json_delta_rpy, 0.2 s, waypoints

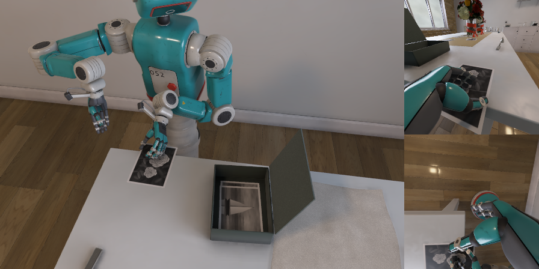R 320 -96 75, 55 54 -64, -38 -52 -77, 63, tips 10 -7 82, 14 68 83, 2 69 83, -8 69 81, -19 68 68. L 312 30 19, 69 -43 -59, -60 -79 -13, 32, tips 10 -10 82, 14 -52 83, 2 -52 83, -8 -52 80, -17 -54 72. Camera 872 388 728, -67 -23 -71, -32 95 0

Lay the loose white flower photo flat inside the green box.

{"right": {"position": {"x": 0.1, "y": 0.0, "z": 0.0}, "thumb": {"thumb_x": 0.4, "thumb_y": 0.5, "thumb_z": -0.2}, "index": {"index_x": 0.0, "index_y": 1.0, "index_z": -0.4}, "middle": {"middle_x": 0.1, "middle_y": -0.7, "middle_z": -0.2}, "ring": {"ring_x": 0.0, "ring_y": 0.2, "ring_z": 0.0}, "little": {"little_x": 0.2, "little_y": -0.8, "little_z": 0.3}}, "left": {"position": {"x": -0.1, "y": -0.5, "z": 5.1}, "rotation": {"roll": 0.1, "pitch": 0.1, "yaw": -0.3}, "thumb": {"thumb_x": 0.2, "thumb_y": -0.3, "thumb_z": 0.1}, "index": {"index_x": 0.0, "index_y": -0.7, "index_z": 0.3}, "middle": {"middle_x": 0.0, "middle_y": 0.1, "middle_z": 0.0}, "ring": {"ring_x": 0.1, "ring_y": 0.5, "ring_z": -0.3}, "little": {"little_x": -7.9, "little_y": 2.9, "little_z": 0.7}}}
